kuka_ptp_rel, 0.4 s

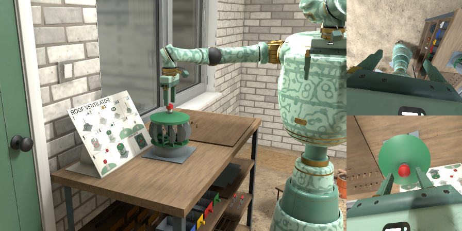R joints 88 40 -74 56 120 -120 115, 588 -376 251, 0 0 -100, 86 51 0, 60. L joints 133 50 -105 102 -106 124 -147, 421 260 433, 0 0 -100, 42 -91 0, 110. Torso joints 409. Base. Camera 1428 859 621, -55 -79 -28, -82 57 0

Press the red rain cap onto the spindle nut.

R: PTP_REL {A1 2.47, A2 8.55, A3 -2.20, A4 17.65, A5 7.93, A6 -4.31, A7 12.25}
L: PTP_REL {A1 0.04, A2 0.00, A3 0.03, A4 0.09, A5 0.01, A6 0.03, A7 0.08}
